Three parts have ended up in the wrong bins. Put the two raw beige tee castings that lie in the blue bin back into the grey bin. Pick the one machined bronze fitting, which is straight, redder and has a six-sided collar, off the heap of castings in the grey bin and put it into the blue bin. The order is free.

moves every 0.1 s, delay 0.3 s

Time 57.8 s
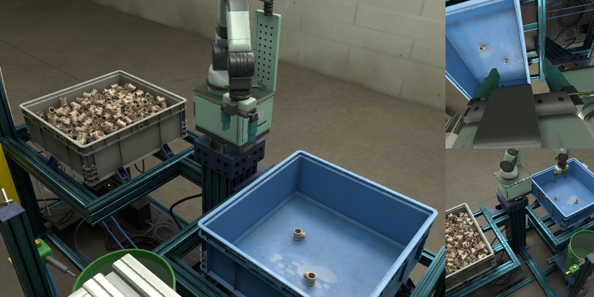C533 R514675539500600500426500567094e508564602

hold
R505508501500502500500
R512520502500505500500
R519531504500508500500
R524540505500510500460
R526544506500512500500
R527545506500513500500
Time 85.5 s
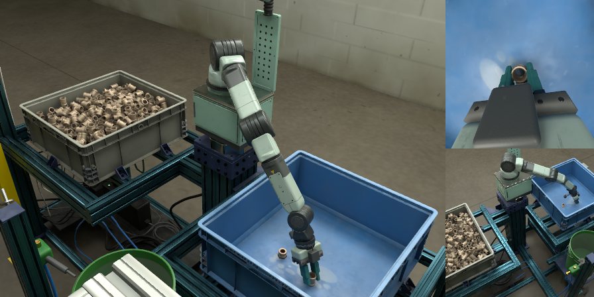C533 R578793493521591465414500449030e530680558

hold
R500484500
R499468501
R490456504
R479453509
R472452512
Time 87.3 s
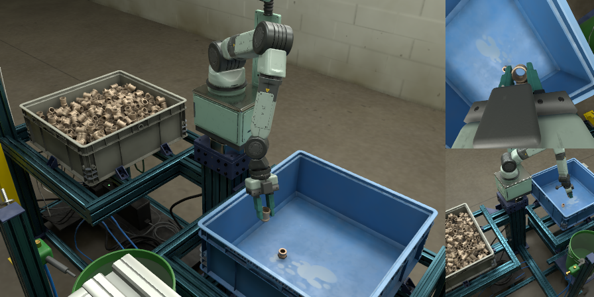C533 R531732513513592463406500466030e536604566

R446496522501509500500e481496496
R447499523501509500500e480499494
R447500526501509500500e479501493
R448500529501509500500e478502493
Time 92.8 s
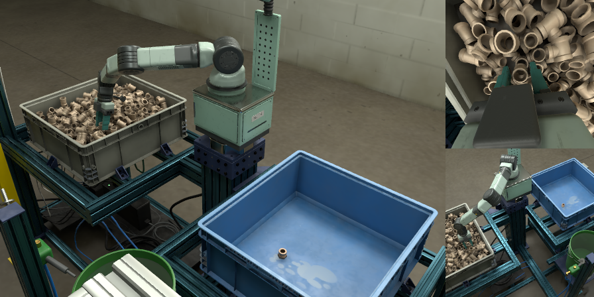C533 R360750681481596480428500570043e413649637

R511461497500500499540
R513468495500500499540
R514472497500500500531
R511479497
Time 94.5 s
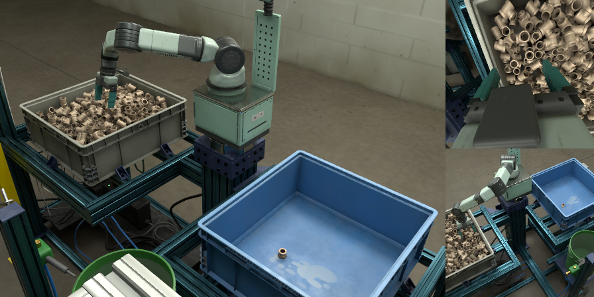C533 R369720678481596480429500570093e417627627

done
